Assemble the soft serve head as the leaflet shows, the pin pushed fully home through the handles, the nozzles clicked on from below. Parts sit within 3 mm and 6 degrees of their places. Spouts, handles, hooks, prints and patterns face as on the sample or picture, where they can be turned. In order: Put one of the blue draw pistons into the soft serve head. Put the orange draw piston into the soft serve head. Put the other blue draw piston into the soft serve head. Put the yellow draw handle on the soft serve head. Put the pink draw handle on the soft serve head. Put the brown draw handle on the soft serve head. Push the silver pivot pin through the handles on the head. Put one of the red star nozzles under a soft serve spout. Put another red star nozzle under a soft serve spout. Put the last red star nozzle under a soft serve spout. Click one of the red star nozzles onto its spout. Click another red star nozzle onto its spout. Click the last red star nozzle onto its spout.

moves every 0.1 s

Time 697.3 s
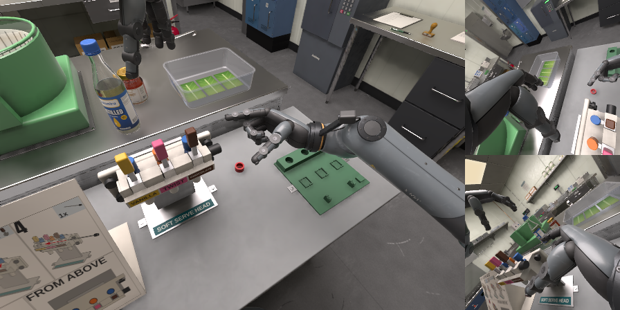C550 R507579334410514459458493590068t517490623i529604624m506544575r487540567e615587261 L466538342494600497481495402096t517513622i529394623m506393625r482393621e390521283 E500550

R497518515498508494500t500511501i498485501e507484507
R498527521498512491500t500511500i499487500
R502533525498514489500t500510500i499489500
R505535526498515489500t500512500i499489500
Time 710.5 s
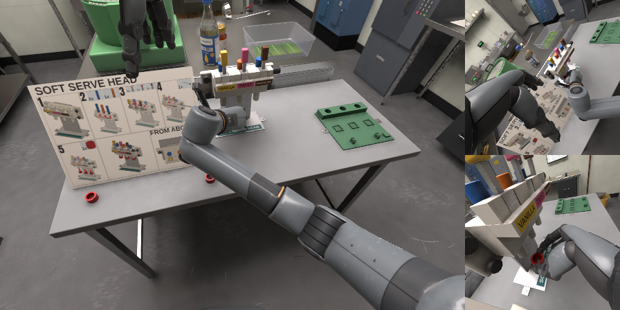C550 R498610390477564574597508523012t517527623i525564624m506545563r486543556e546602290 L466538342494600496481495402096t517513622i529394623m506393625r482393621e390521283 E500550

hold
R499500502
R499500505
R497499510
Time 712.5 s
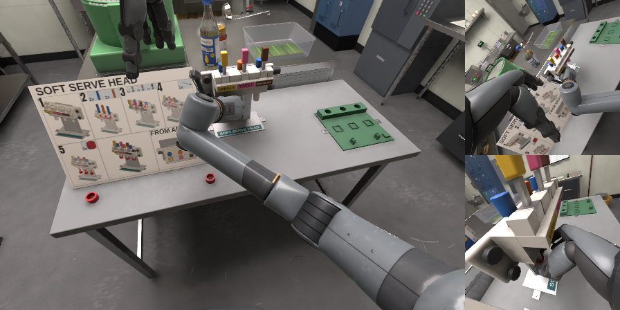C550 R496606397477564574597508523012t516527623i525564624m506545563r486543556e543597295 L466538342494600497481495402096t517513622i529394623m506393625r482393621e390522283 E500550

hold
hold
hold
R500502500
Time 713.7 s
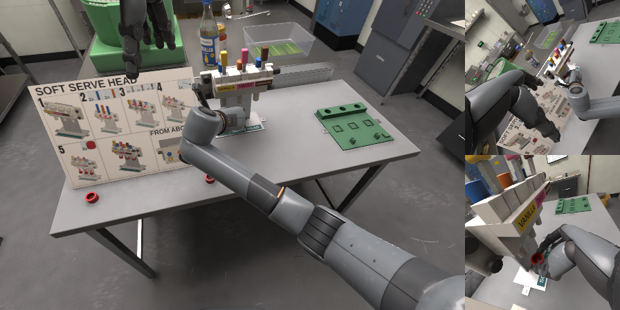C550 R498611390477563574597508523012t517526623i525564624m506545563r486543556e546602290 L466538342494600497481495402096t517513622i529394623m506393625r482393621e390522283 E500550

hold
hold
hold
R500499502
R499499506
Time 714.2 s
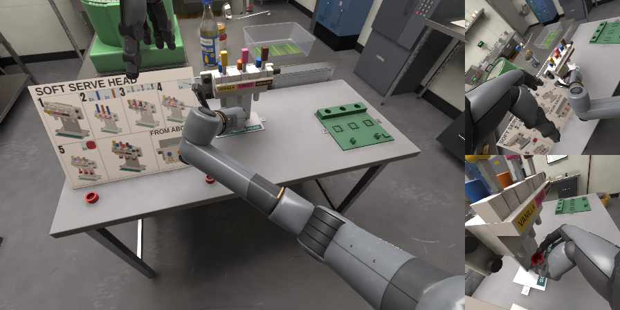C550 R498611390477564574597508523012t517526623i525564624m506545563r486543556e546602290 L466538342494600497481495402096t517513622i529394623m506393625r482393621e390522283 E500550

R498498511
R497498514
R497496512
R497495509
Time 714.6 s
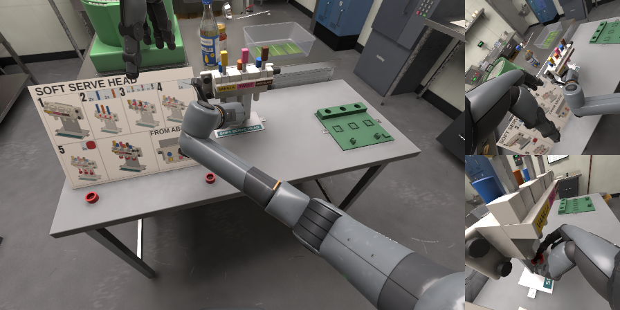C550 R497610395478564574597508522012t517526623i525564624m506545563r486543556e543599293 L466538342494600497481495402096t517513622i529394623m506393625r482393621e390522283 E500550

R498494505e500494506
R500493502
R500492500
R500492500
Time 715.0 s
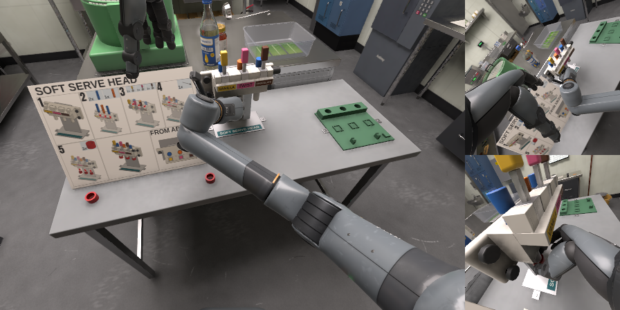C550 R496607397477564574597508523012t517526623i525564624m506545563r486543556e543597295 L466538342494600497481495402096t517513622i529394623m506393625r482393621e390521283 E500550

R500492500
R500492500
R501493500
R501493500
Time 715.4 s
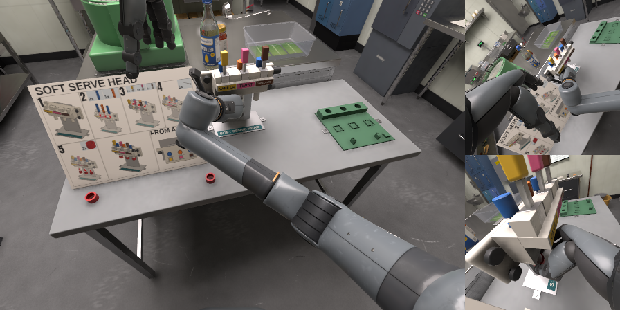C550 R496605397477564573597508523011t515527623i525564624m506545563r486543556e543596295 L466538342494600496481495402096t517513622i529394623m506393625r482393621e390521282 E500550

R501493500
hold
hold
R501499500
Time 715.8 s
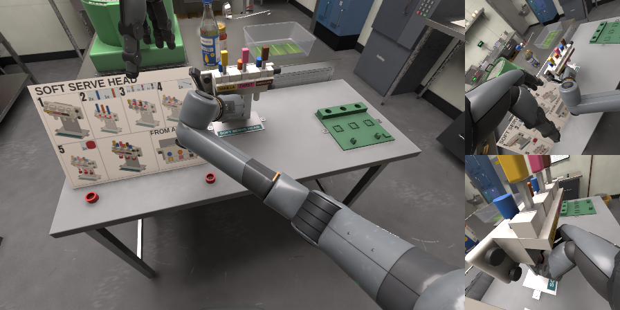C550 R496605397477564573597508523011t514527623i525564624m506545563r486543556e543596295 L466538342494600496481495402096t517513622i529394623m506393625r482393621e390521282 E500550

R501504500
R501505500
Rt507524492i498481493
hold
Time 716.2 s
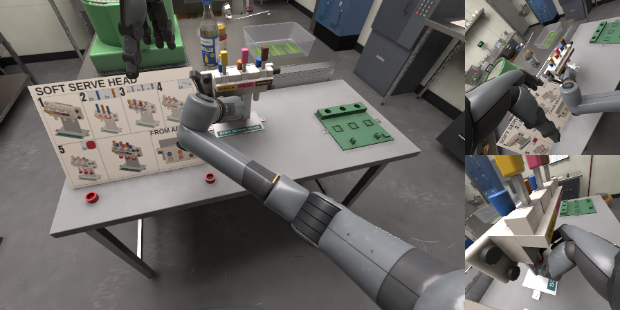C550 R496606397477564574597508523012t517526623i525564624m506545563r486543556e543597295 L466538342494600497481495402096t517513622i529394623m506393625r482393621e390522283 E500550

hold
R500501500
R501504500
R501508498
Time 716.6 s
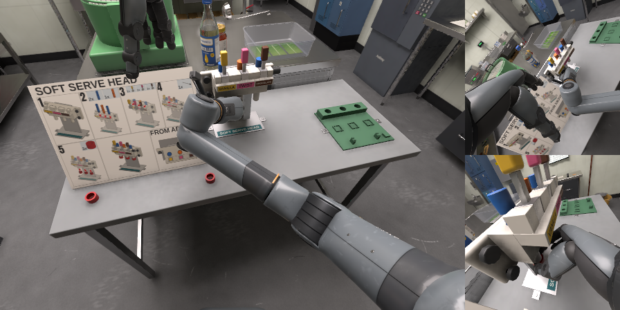C550 R496607397477563574597508523011t517527623i525565625m506545563r486543556e543597294 L466538342494600497481495402096t517513622i529394623m506393625r482393621e390522283 E500550

R501510496
R502507489
R504503483
R504501485
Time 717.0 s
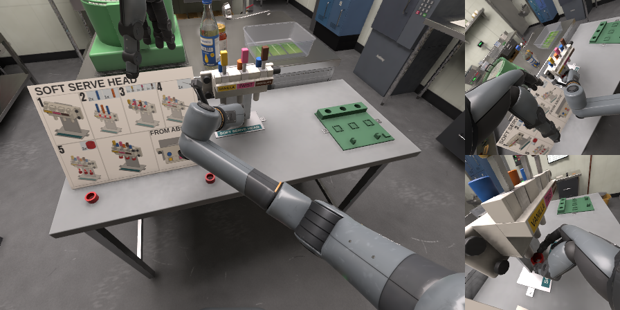C550 R497610392477563574597508523011t517527623i525565625m506545563r486543556e545601291 L466538342494600496481495402096t517513622i529394623m506393625r482393621e390521283 E500550

R503500491
hold
R500500499t504523493
hold
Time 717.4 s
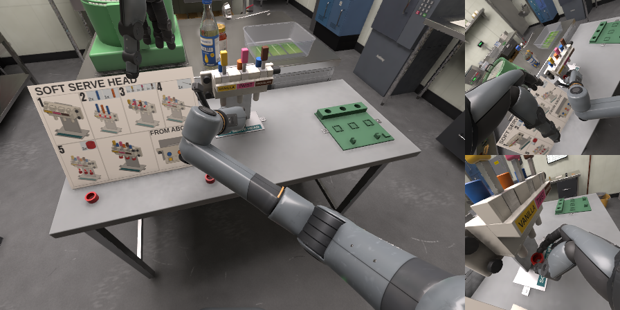C550 R498611390477564574597508523011t517527623i525565625m506545563r486543556e546602290 L466538342494600496481495402096t517513622i529394623m506393625r482393621e390521283 E500550

hold
R499499502
R498499506
R497498511499500499500
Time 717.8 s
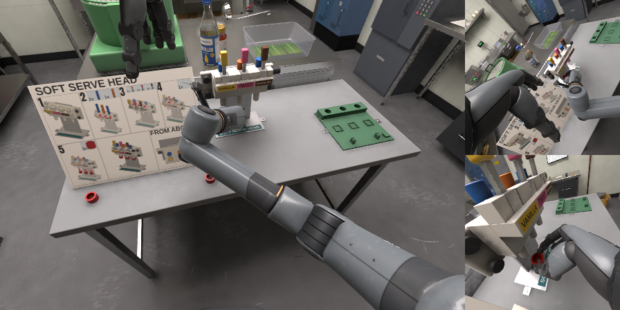C550 R497610391477564574597508523011t517527623i525565625m506545563r486543556e545601291 L466538342494600497481495402096t517513622i529394623m506393625r482393621e390522283 E500550

R496497514498500499500
R496496512498500499500
R497495508
R499494504e500494506
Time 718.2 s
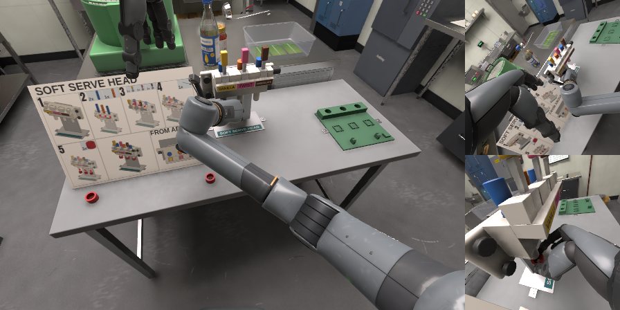C550 R496609396479566572597507522011t517527623i525565625m506545563r486543556e542597294 L466538342494600497481495402096t517513622i529394623m506393625r482393621e390521283 E500550

R500493501
R501492500
R500491500
R500492500
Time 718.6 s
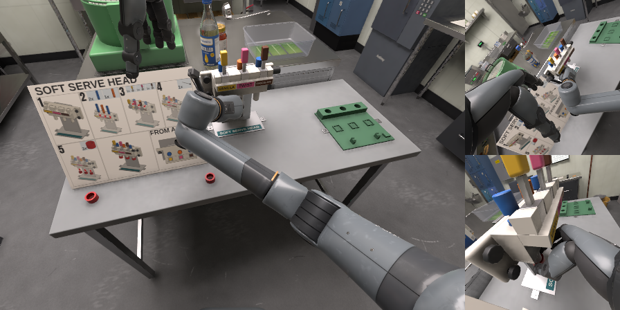C550 R496606396478566572597507522011t516527623i525565625m506545563r486543556e542596295 L466538342494600497481495402096t517513622i529394623m506393625r482393621e390521283 E500550

R500493500
R500493500
R500493499
hold
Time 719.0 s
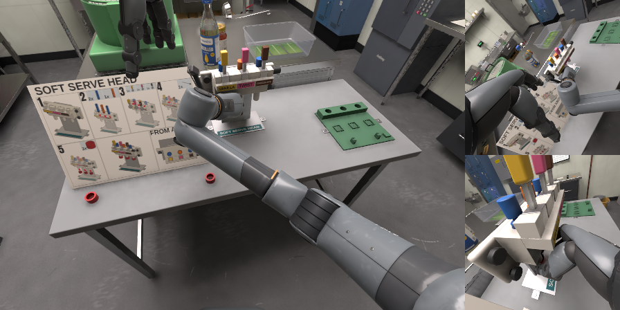C550 R496604396478566572597507522011t514527623i525565625m506545563r486543556e542595295 L466538342494600496481495402096t517513622i529394623m506393625r482393621e390521282 E500550

Rt508523493
hold
hold
Rt510530488i498473488
R501495499t510531487i498471487
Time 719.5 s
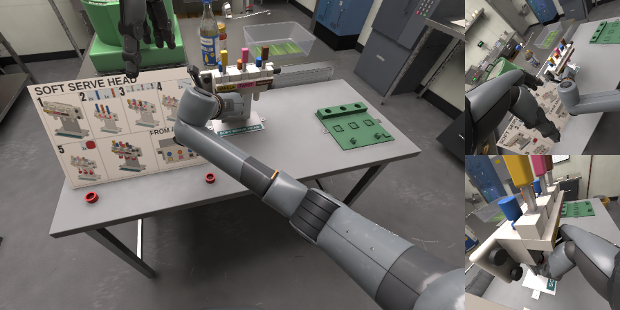C550 R496604396478566572597507522011t514528623i525564625m506545563r486543556e542595295 L466538342494600496481495402096t517513622i529394623m506393625r482393621e390521282 E500550

R501494500t510533486i497470486
R501493500t510533487
R501492499
hold
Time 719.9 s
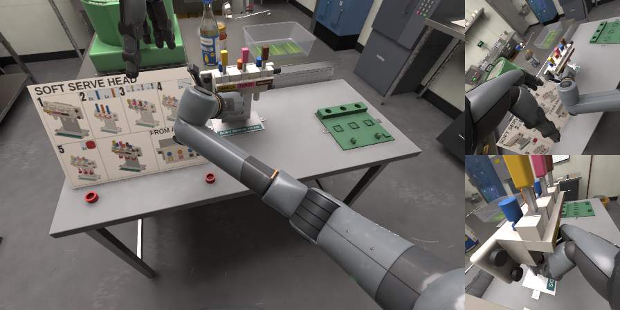C550 R496604396478566572597508522010t513528623i525564624m506545563r486543556e542595295 L466538342494600496481495402096t517513622i529394623m506393625r482393621e390521282 E500550

hold
Rt512534486
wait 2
R500496499t512531488i498473488
R500499499t512529489i498475489
R500502499t512528490i498476490
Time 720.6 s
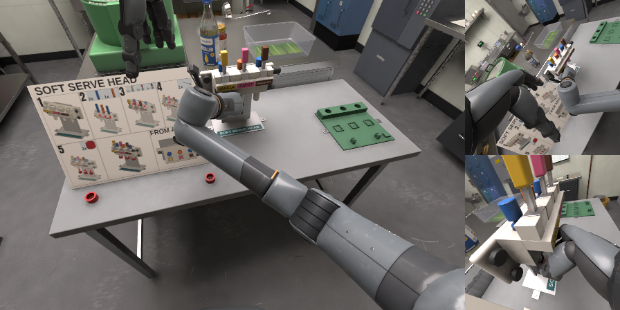C550 R496604396478566572597508522011t515527623i525564625m506545563r486543556e542595295 L466538342494600496481495402096t517513622i529394623m506393625r482393621e390521282 E500550

R500504500t511527491i498476491
R500504500t510526491i498477491
Rt508526491
hold
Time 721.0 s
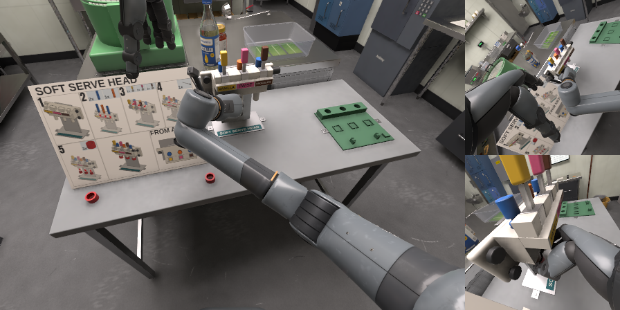C550 R496605396478565572597507523011t519527623i525565625m506545563r486543556e542596295 L466538342494600497481496402096t517513622i529394623m506393625r482393621e390522283 E500550

Rt506525492i498477491
hold
R501503501
R501505501
Rt505524492
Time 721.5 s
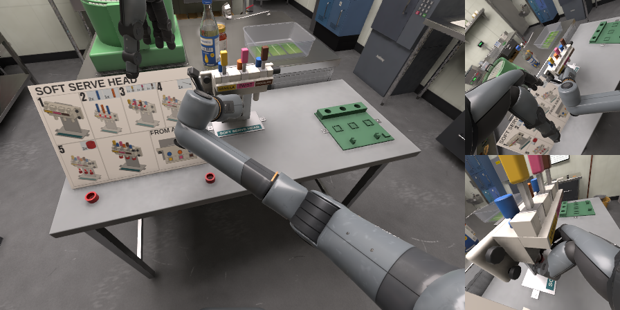C549 R496605396478565573597507523012t520527624i525565625m506545563r486543556e542596295 L466538342494600497481496402096t517513622i529394623m506393625r482393621e390522283 E500550

hold
hold
R500501501
R500498502
R500496502
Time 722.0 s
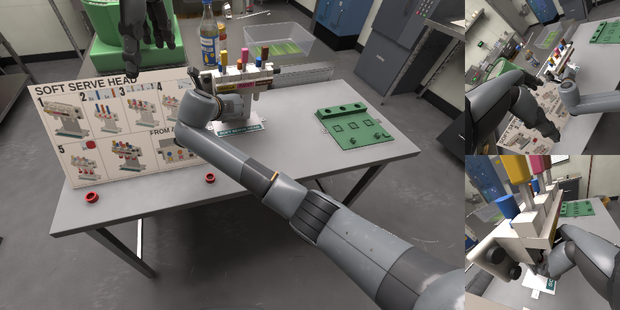C550 R496604396478566572597507522012t518527624i525565625m506545563r486543556e542596295 L466538342494600497481495402096t517513622i529394623m506393625r482393621e390521283 E500550

R500495501
R500498501
R500502501t504518495i499483494
Rt501506499i499494499
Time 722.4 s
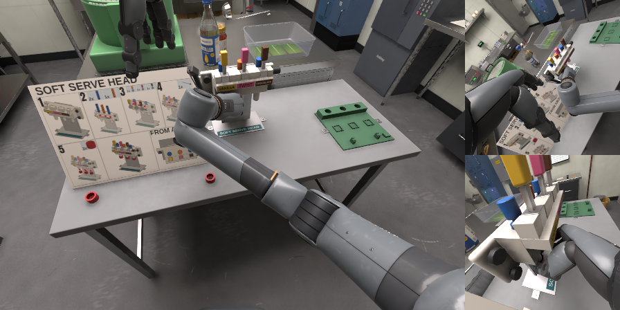C550 R496604396478566572597507522012t518527623i525565625m506545563r486543556e541596295 L466538342494600497481495402096t517513622i529394623m506393625r482393621e390521283 E500550

Rt500499500i500501500
R500502501t500499500i500501500
Rt500499500i500502500
Rt500498500i500502500
Rt500495500i500505500m500500502r500499502
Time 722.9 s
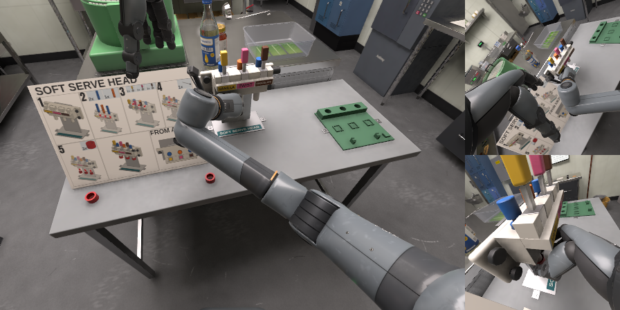C550 R496604396478565572597507522016t517524624i525568626m506545563r486543556e542596295 L466538342494600497481495402096t517513622i529394623m506393625r482393621e390521283 E500550

Rt500492499i501507499m500499506r500499505
Rt500494500i501505500m500500506r500499506
Rt500498500m500500506r500499505
Rm500500506r500499505
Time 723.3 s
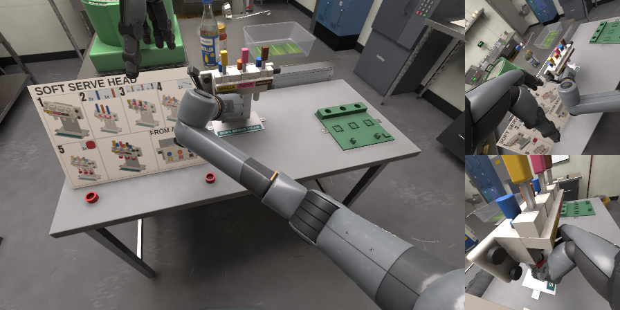C550 R496605396478566572597507522025t517518623i526574625m506545569r487542562e542596295 L466538342494600496481495402096t517513622i529394623m506393625r482393621e390521283 E500550

Rr500499504
Rm500499504r500499504
hold
hold
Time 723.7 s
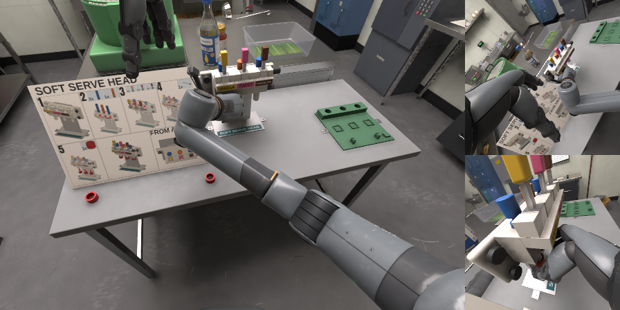C550 R496605396478566572597507522024t517519624i526574625m506544575r487540567e542596295 L466538342494600497481495402096t517513622i529394623m506393625r482393621e390521283 E500550

R501501496
R503503491
R505505482
R506507473500499500500t499498500i500502500e515517486
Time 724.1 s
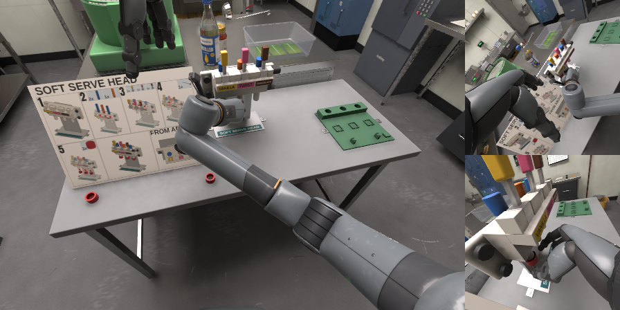C550 R497606391478566572597507523024t517519624i526574625m506543575r487540567e544599293 L466538342494600496481495402096t517513622i529394623m506393625r482393621e390521283 E500550

R506508463500498500500e518521481
R505509455499497500500t500498500e518523476
R502510452499497500500e516522474
R498510452499497500500e513519474
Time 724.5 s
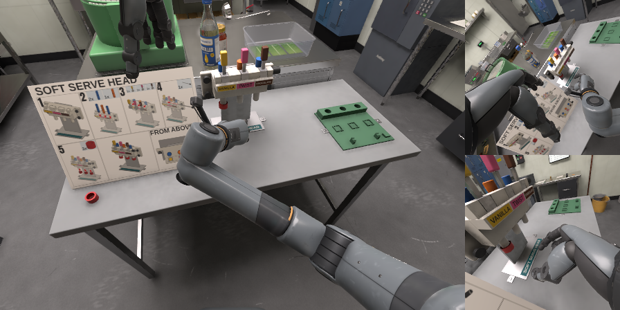C550 R498610371475566571596508527026t517517624i526576625m506543575r487540567e551608283 L466538342494600496481495402096t517513622i529394623m506393625r482393621e390522283 E500550

R494511453499497500500e510517474
R490512454499497501500e507515475
R487515456499496501500e506513477
R484519459499495500500e505511478
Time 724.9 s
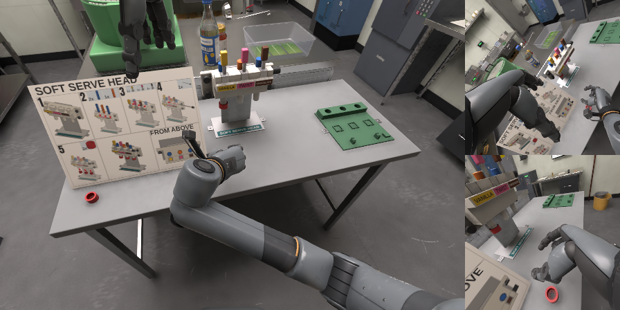C550 R493616352470566569594509533027t517517624i526576625m506543575r487540567e555615272 L466538342494600496481495402096t517513622i529394623m506393625r482393621e390521283 E500550

R484524465500495500500e504509480
R486526473500496500500e505506484
R491523484499496500500
R496516493499497500500
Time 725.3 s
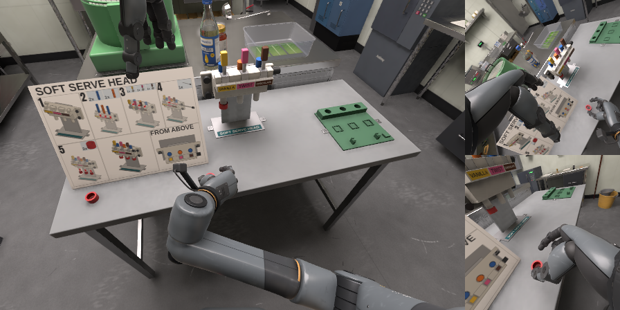C550 R488627342466567567592509538027t517517624i526576625m506543575r487540567e557618265 L466538342494600497481495402096t517513622i529394623m506393625r482393621e390522283 E500550

R499508498
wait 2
R500500500
hold
R499502501
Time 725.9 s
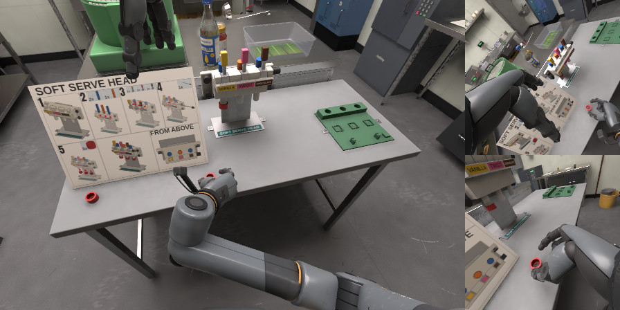C550 R488628341466567566592509539027t517517624i526576625m506543575r487540567e558618264 L466538342494600497481495402096t517513622i529394623m506393625r482393621e390522283 E500550

R498503503
R496506504
R495509505
R496510504
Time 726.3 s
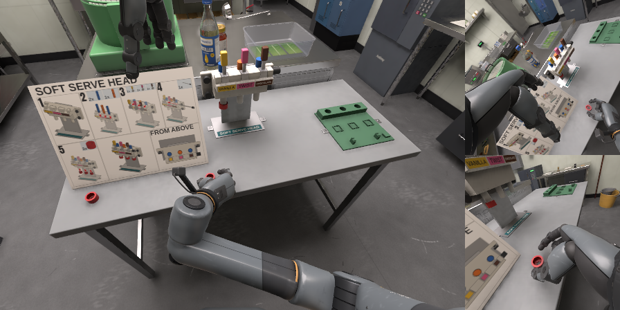C550 R486631343466567566592509539027t517517624i526576625m506543575r487540567e556618265 L466538342494600497481495402096t517513622i529394623m506393625r482393621e390522283 E500550

R498510502t500503500i500495499
R499508501t500506500i500493499
R499505501
Rt500505500i500496500
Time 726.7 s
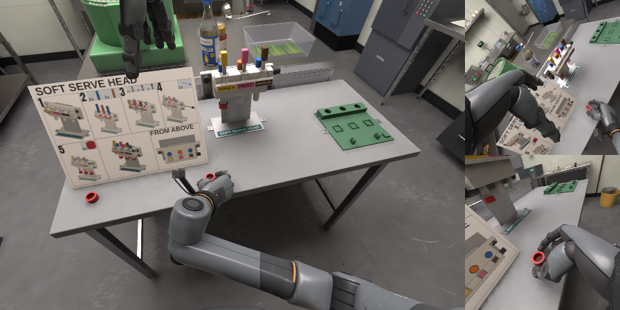C550 R486634344466567566592508539019t517521624i526570625m506543575r487540567e556618264 L466538342494600497481495402096t517513622i529394623m506393625r482393621e390522283 E500550

Rt500504500i500496500
Rt500504500
Rt500504500i500496500
Rt500501500i500500501
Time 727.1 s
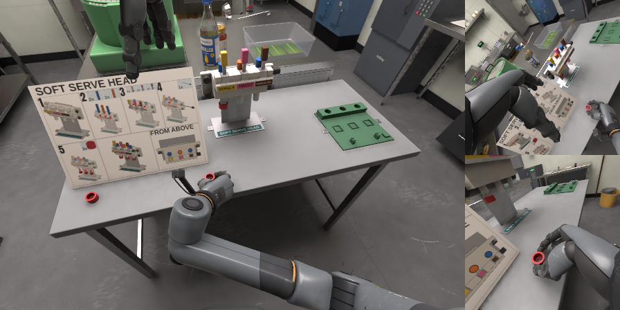C550 R486634344466567566592508539014t517525624i525567625m506543575r487540567e556618265 L466538342494600497481495402096t517513622i529394623m506393625r482393621e390522283 E500550

Rt500506499i499495499m500500499r500500499
R500501500t501512497i499488496m500500497r500500497
R500497500t502519494i499481493
R501491501t502521494i498480493m500500497r500500497
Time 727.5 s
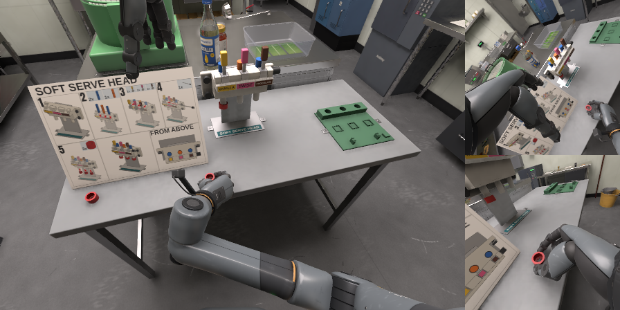C550 R486633344466567566592508539012t516526623i525565624m506544573r487540565e556618264 L466538342494600497481495402096t517513622i529394623m506393625r482393621e390522283 E500550

R505479506501502501500t503515496i499485495m500500497r500500497e500498507
R511470512501503501500t503509498i499491497m500500497r500500497e500496512
R520469522501504501500t504509498m500500497r500500497e503494513
R527474530501505500500m500500497r500500497e506493514
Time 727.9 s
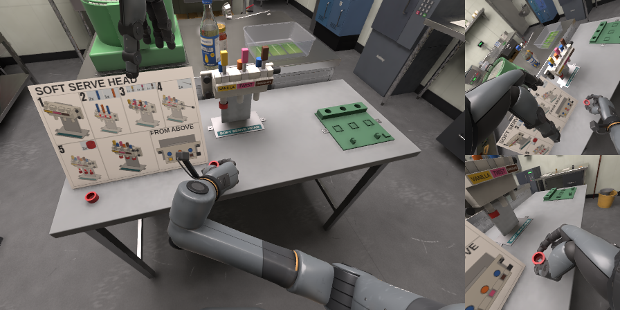C550 R491622349468566568593509535012t515526623i525566624m506544569r487540561e557617269 L466538342494600497481495402096t517513622i529394623m506393625r482393621e390521283 E500550

R530479535501504500500m500500497e508493515
R530483538501504500500i499490498m500500497r500501497e509492516
R528486540501504500500e507491517
R526488542501504501500t503511498i499489497m500501498e505490518
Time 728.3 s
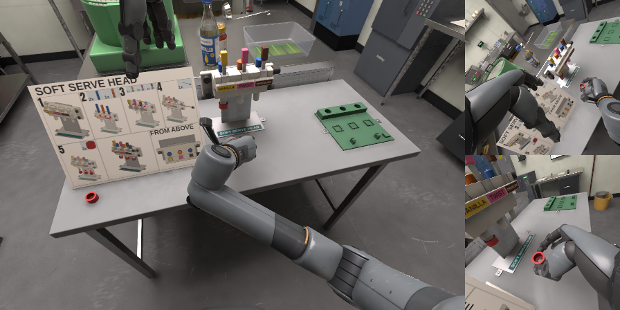C550 R504614366472565571595509529012t516526623i525566625m506544566r487541558e560613276 L466538342494600497481495402096t517513622i529394623m506393625r482393621e390522283 E500550

R523490544501504501500m500501498r500501499e502488520
R518492545502504500500t503513497i499487496e497485522
R509495543501504500500t503516496i499485495r500501499e492484522
R501498537501503500500t503518495i498483494r500501499
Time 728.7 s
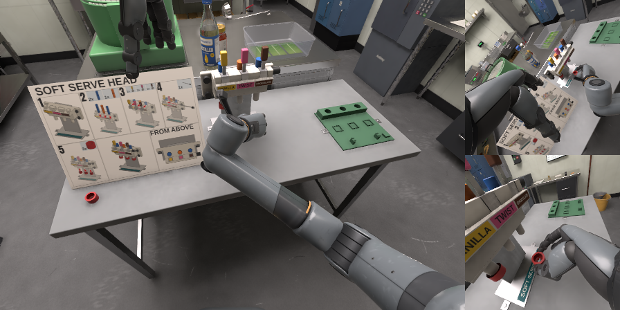C550 R512611385476564573597510524012t516526623i525565625m506545564r487542557e558607285 L466538342494600497481495402096t517513622i529394623m506393625r482393621e390521283 E500550

R497499525t504520494i499481493
R497499513t504522493i498479492
R498499505t504518495i498482494
R499500501t504511497i499488496
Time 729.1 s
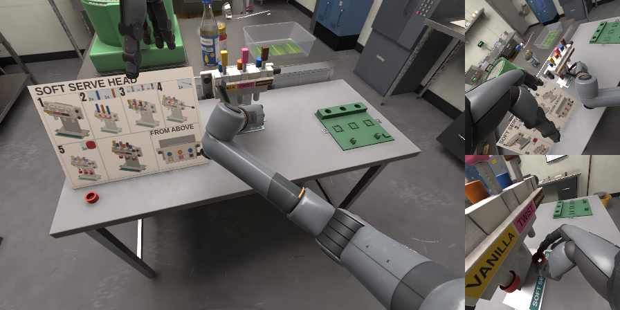C550 R511610393477563574597509523011t515527623i525565625m506545564r486543556e555604289 L466538342494600497481495402096t517513622i529394623m506393625r482393621e390522283 E500550

Rt504509498i499490497
hold
Ri499491497
R499500502
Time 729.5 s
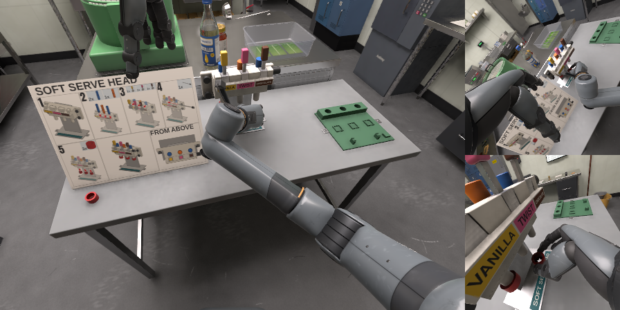C550 R511611393477563574597509523013t517526623i525565625m506545564r486543556e555604289 L466538342494600497481495402096t517513622i529394623m506393625r482393621e390522283 E500550

R499499506
R497498512
R496497515499500501500
R496496514
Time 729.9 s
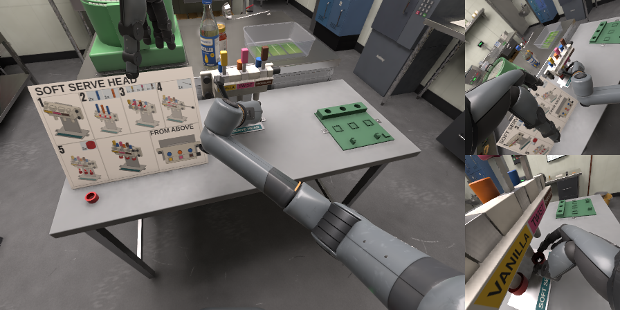C550 R510610397476564573597510523013t517526623i525566624m506545564r486543556e553601292 L466538342494600497481495402096t517513622i529394623m506393625r482393621e390522283 E500550

R497495510
R499493505
R500492502
R500492500
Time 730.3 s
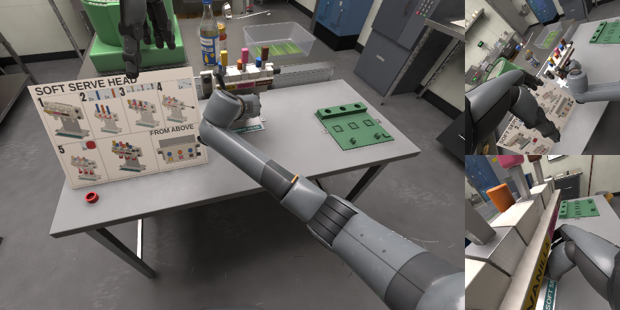C550 R509607400476564573597511523013t517526623i525566624m506545564r486543556e551599294 L466538342494600497481495402096t517513622i529394623m506393625r482393621e390522283 E500550

R500492500
R500491500
R500490500t503512498i499488497
R500490499t505514497i499486496
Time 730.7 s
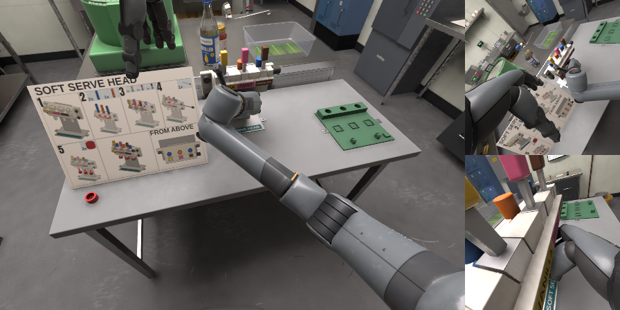C550 R509605400476564573597511522013t515526623i525566624m506545564r486543556e551598294 L466538342494600496481495402096t517513622i529394623m506393625r482393621e390521282 E500550

R500492499t505517496i498484495
Rt506519495i498482494
R500493499t507521494i499480493
Rt507522493i498479492
